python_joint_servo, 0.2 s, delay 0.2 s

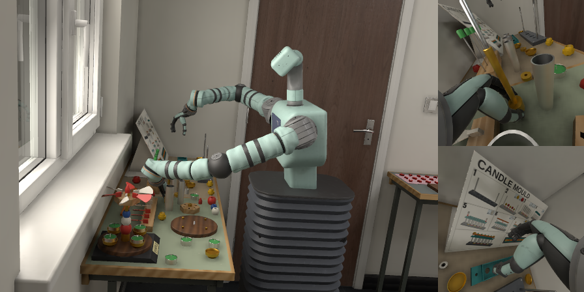R joints 71 87 -61 116 92 -105 127, 501 -382 223, 0 0 -100, 70 -71 0, 60, tips 13 3 105, 20 76 105, 5 76 105. L joints 68 19 -57 43 129 -80 -23, 528 -4 20, -41 -12 -91, -26 96 0, 25, tips 13 -18 105, 20 -57 106, 6 -56 105. Torso joints 239. Base. Camera 490 1793 689, -9 -97 -23, -99 7 9
right.servo_j([1.243, 1.514, -1.068, 2.021, 1.604, -1.840, 2.221])
right.gripper.move(0.060)
right.move_thumb(0.013, 0.003, 0.105)
right.move_index(0.020, 0.076, 0.105)
right.move_middle(0.005, 0.076, 0.105)
left.servo_j([1.185, 0.323, -0.989, 0.757, 2.248, -1.391, -0.404])
left.gripper.move(0.025)
left.move_thumb(0.013, -0.018, 0.105)
left.move_index(0.020, -0.057, 0.106)
left.move_middle(0.006, -0.056, 0.105)
torso.move(0.239)
base.move(0.000, 0.000, 0.000)

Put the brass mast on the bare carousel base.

right.servo_j([1.243, 1.515, -1.068, 2.022, 1.605, -1.841, 2.221])
right.move_thumb(0.013, 0.003, 0.104)
left.servo_j([1.185, 0.347, -0.992, 0.805, 2.244, -1.383, -0.369])
left.gripper.move(0.007)
left.move_thumb(0.014, -0.033, 0.102)
left.move_index(0.019, -0.048, 0.103)
left.move_middle(0.006, -0.051, 0.104)
